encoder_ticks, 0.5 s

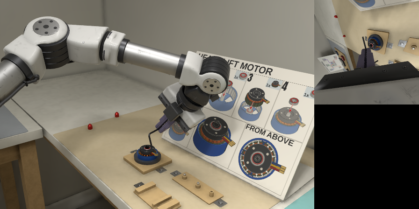R joints -12 118 109 83 82 112 121, 768 -120 977, 7 66 -75, -2 -75 -66, 3. Torso joints 571. Base. Camera 142 -568 1332, 75 56 -36, 60 -80 0
1910,3388,3285,2997,2984,3318,3429,3,571,0,0,2048

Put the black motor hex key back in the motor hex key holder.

1709,3337,3081,3164,2830,3142,2970,0,571,0,0,2048
